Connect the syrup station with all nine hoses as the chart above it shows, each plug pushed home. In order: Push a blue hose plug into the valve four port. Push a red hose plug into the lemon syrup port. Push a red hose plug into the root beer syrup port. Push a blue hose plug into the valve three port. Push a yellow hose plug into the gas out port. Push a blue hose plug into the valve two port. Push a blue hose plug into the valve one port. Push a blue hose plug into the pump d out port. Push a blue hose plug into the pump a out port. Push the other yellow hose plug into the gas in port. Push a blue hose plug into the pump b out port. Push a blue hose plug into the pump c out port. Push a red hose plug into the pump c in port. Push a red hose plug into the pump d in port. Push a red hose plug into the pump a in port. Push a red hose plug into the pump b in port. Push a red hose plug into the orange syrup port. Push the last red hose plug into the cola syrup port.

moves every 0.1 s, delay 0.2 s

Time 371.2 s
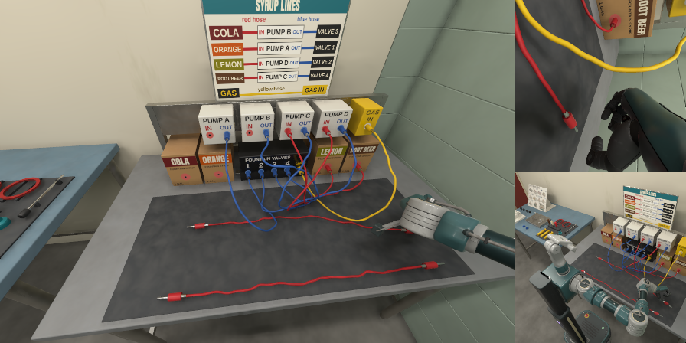C541 R627622331570571491512500599017t517525606i517569608m506544574r490540566l478539560e626557243 E494541

R503535503503499500500
R500521501
hold
hold
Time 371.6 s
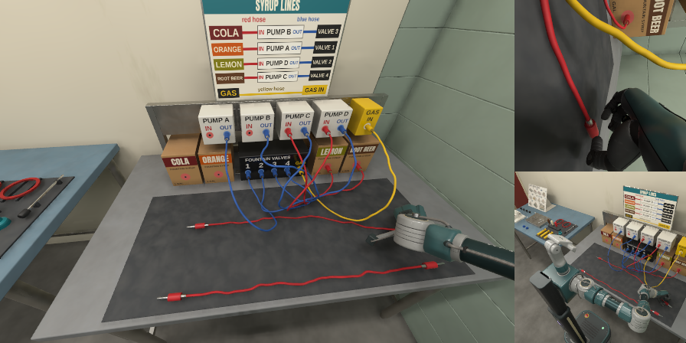C541 R629638333571571496511495599017t517525606i517569608m506544574r490540566l478539560e625558249 E494541

hold
R499501499
R499502499
hold
hold
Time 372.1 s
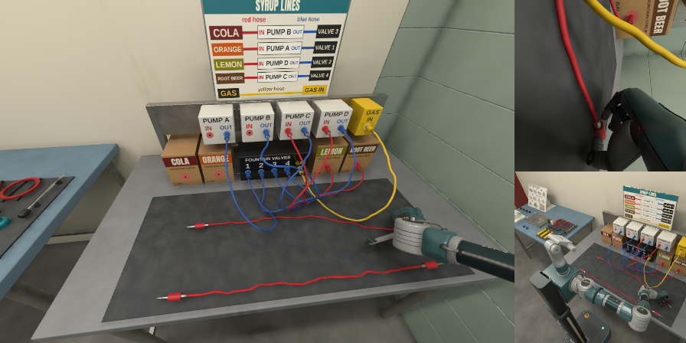C541 R629639333571571497510495599017t517525606i517569608m506544574r490540566l478539560e625558249 E494541

hold
Rt500505500i500495500
hold
Ri500495500
Ri501495500
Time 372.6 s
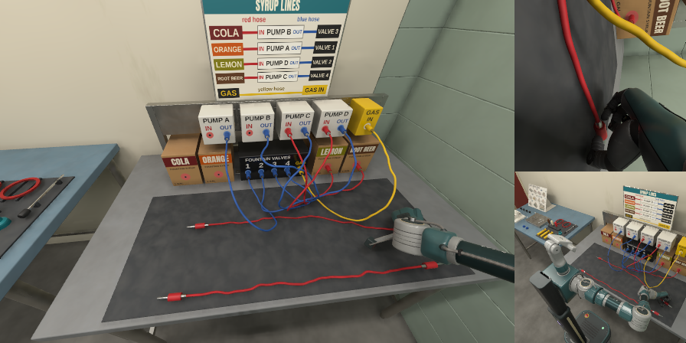C541 R629639333571571496510495599012t517528606i517566608m506544574r490540566l478539560e625558249 E494541

Ri501495500
Rt501502500i501495500
Rt500503500i500495500
Rt500503499i500496498
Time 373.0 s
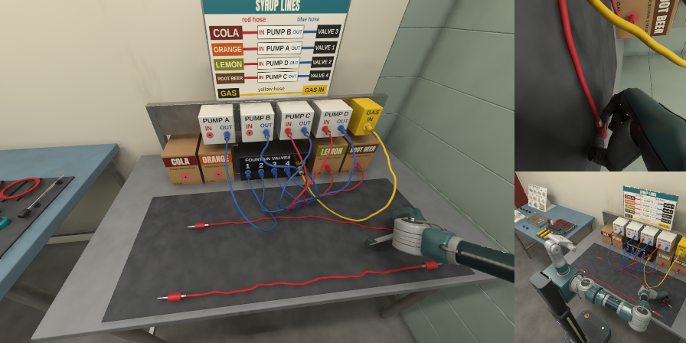C541 R629639333571571497510495599007t517530606i518561608m506544574r490540566l478539560e625558249 E494541

Rt501512494i502488492m500500497r500501498l501500498
Rt502520488i504481486r500500497
R499492499t503523487i505479485m500500497l501500497
R499477498t503523486i505477484m500500497r500500497
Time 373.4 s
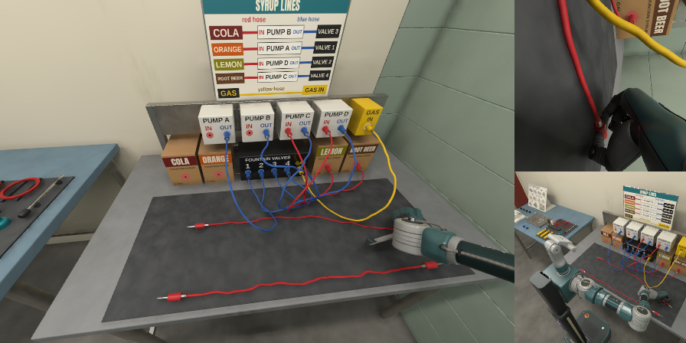C541 R629639333571571496510495599005t517531606i518560608m506544572r490541564l479539558e625558249 E494541

R500461496t503524486m500500497r500500497l501500497
R500450492t502524485m500500497r500500497
R500444489m500500497r500500497l500500498
R500443489i505477483m500500497r500500497l500500498
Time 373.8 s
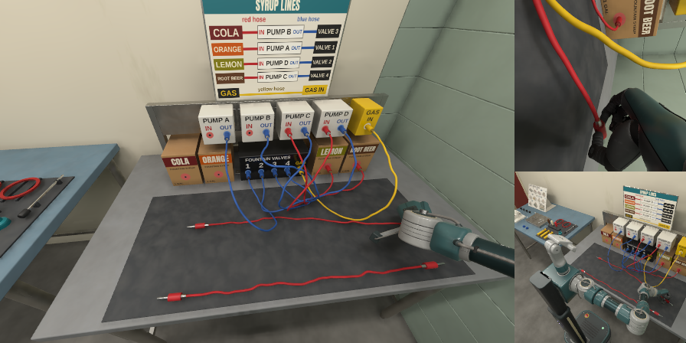C541 R629624332570571497510495599005t518532607i519560609m506544569r490540561l480539555e626557240 E494541

R501456492
R500479496500501499500m500500497r500501498l500501498
hold
R499501500
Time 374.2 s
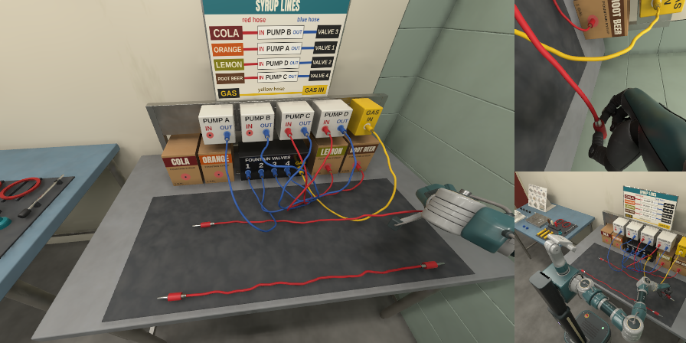C541 R630607329571571497510494599005t518532607i518560609m506544565r491540558l479539553e626556232 E494541

Rm500501498r499501499l500501499
hold
hold
Rr500501499l500501499
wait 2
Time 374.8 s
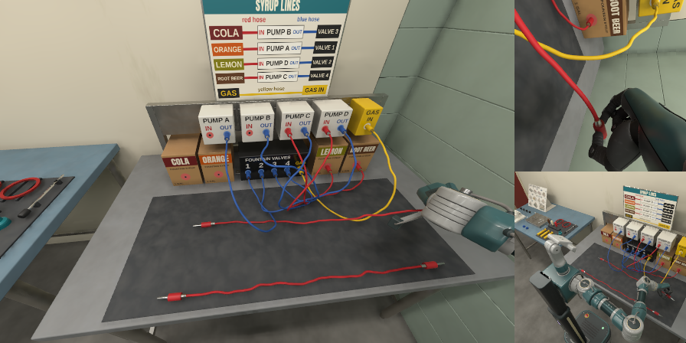C541 R630607329571570496511494599005t518532607i518560609m506545562r490542556l478542551e626556232 E494541

B499503500
B496513500
B492528500
B488542500
B486553500
B484558500
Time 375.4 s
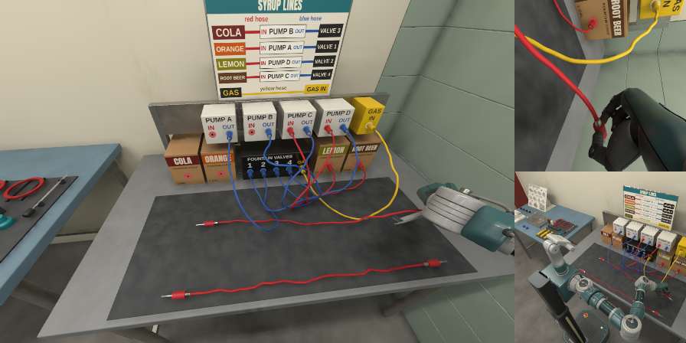C541 R629607328571570496511495599005t518532607i518560609m506545562r490542556l478542551e625556232 E494541

B484559499
B484555499
R501502499 B486548500
B489537500
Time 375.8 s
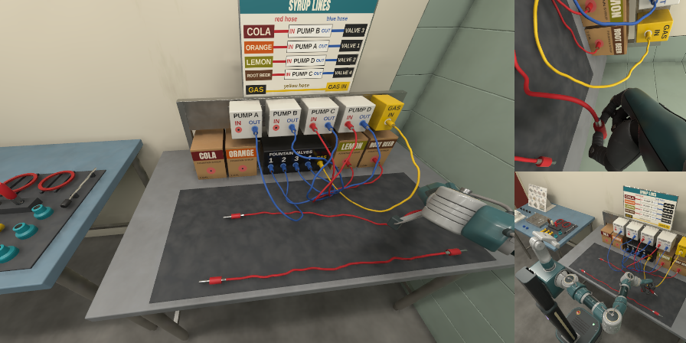C541 R630606329571570496511494599005t518532607i518560609m506545562r490542556l478542551e627556232 E494541

B494523500
hold
hold
hold
